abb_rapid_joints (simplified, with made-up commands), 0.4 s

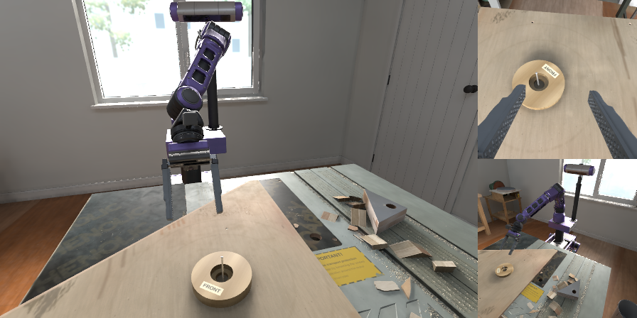R joints -27 47 -43 89 85 24 115, 742 -19 129, 71 -1 -71, -3 -100 -1, 80. Torso joints 57. Camera 1138 -29 379, -91 22 -36, 24 97 -1
MoveAbsJ [-26.9,47.2,-42.9,89.4,85.2,23.6,115.3], v10, fine, tool0;
g_MoveTo 79.9;
Set_torso [56.9];

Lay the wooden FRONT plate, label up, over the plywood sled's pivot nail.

MoveAbsJ [-28.4,44.2,-43.8,92.6,83.8,23.5,115.3], v50, fine, tool0;
